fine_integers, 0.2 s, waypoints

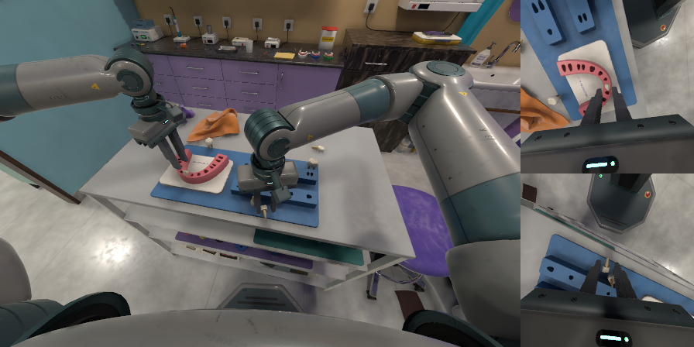R 374 0 68, 0 0 -100, -16 99 0, 31. L 496 273 117, 2 0 -100, -95 33 -2, 23. Base. Camera 132 5 515, 63 3 -77, 5 -100 0
37361,17,6759,2575,-31283,43,3075,49580,27287,11738,-18155,25480,-182,2348,0,0,0

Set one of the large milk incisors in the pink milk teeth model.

37478,101,3755,2538,-31282,58,3075,49579,27236,11746,-18148,25476,-174,2348,0,0,0
